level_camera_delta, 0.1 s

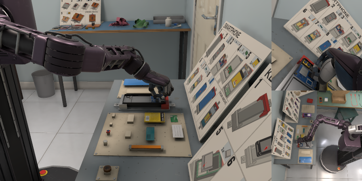R 85 400 811, 18 98 -2, 98 -18 -9, 1, tips 15 29 90, 15 48 91, 5 37 55, -8 35 50, -18 34 45. Base. Camera 1234, -1 41 91, 100 4 0

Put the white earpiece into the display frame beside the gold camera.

R500503499500500500499t501503499i500497499m500500500r500500500l500500500 B500500500
